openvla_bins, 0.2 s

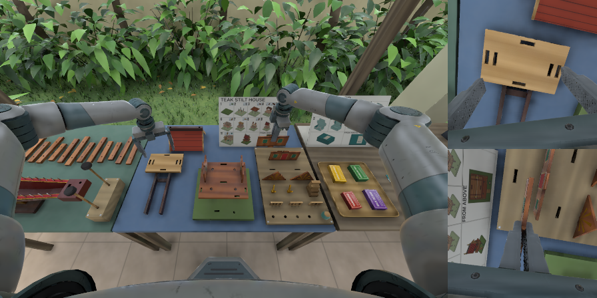R 260 -55 854, 0 64 77, 3 77 -63, 5. L -331 10 834, 0 64 77, 94 -26 22, 128. Base. Head 0 50. Camera 1549, 0 -64 -77

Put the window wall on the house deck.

93 137 116 128 127 125 0 128 128 128 128 128 128 255 128 128 128 128 128
